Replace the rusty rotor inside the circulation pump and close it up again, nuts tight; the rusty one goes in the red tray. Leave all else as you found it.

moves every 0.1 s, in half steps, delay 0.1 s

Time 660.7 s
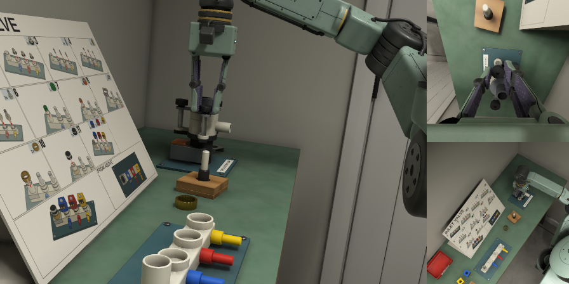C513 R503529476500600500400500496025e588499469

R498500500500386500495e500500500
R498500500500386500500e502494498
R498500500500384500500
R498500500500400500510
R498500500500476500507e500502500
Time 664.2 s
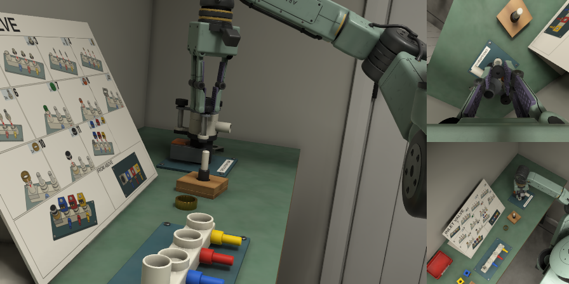C513 R503529476500600500421500439025e588499469

R498500500500392500500
R498500500500432500500
R498500498500472500500
hold
hold
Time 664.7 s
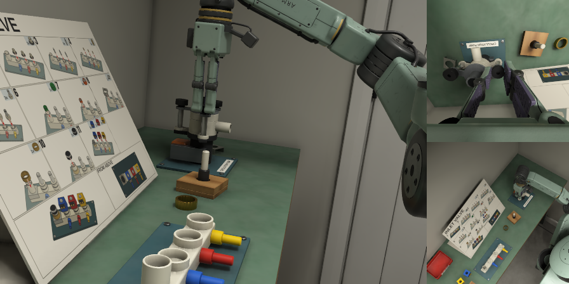C513 R503529476500600500472500404025e586503470

hold
hold
R498500500500546500510
R498500500500594500507
R500500500500616500500e514462484
R502500500500614500500
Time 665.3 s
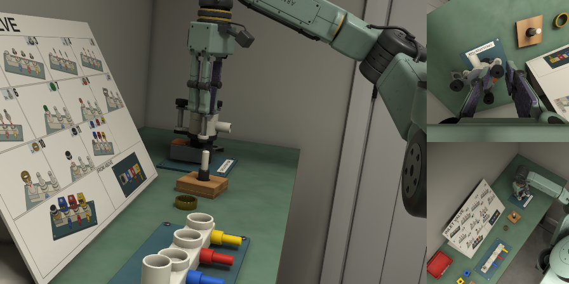C513 R503529476500600500427500432032e587498468

R502500500500614500500e510476488
R500500500500614502500e503490495
R500500500500612502500e502498500
R500500500500598500490e498506502
R500500500500522500500
